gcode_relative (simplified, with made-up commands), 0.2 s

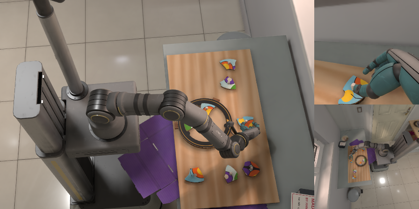R 623 -1 823, 4 76 -65, 100 -5 -1, 16, tips 13 19 105, 12 59 106, 6 37 62. Base. Camera 247 -712 2503, 0 44 -90, 100 -7 -3

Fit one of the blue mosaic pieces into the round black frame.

G91 G1 X0.4 Y7.2 Z-6.3 A0.0 B0.0 C0.0 S16.9
